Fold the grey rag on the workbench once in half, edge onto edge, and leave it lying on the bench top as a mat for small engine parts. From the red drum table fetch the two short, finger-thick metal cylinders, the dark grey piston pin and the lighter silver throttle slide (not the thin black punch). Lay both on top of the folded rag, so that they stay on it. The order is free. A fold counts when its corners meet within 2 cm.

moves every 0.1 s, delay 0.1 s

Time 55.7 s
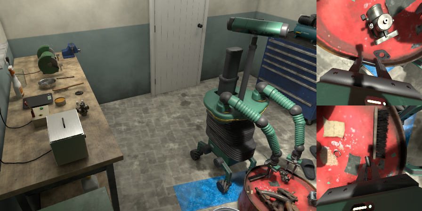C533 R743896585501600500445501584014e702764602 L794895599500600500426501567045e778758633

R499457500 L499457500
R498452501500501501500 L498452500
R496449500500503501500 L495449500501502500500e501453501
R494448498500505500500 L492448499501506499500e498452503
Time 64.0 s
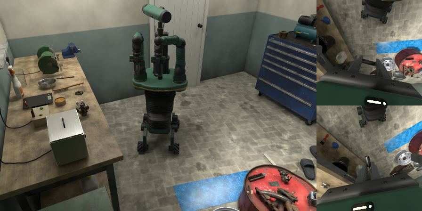C533 R458708690498597475600500491014e461662779 L502708685498597476600500492045e555664756

B449452473
B451453474
B452454475
B453456475
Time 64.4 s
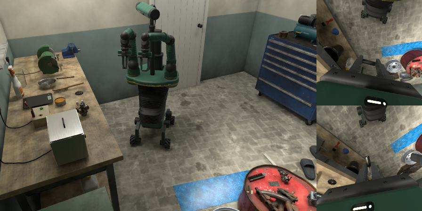C533 R430707719496597476599500483014e441662807 L474708711496597476599500484045e533664777

B454457476
B456458477
B458460478
B460462478
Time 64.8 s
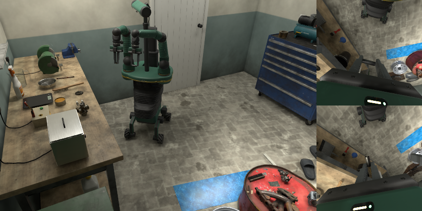C533 R408707747494597476597500476014e425662834 L451708735494597476597500476045e514664798

B461463479
B463465481
B466467482
B468469483
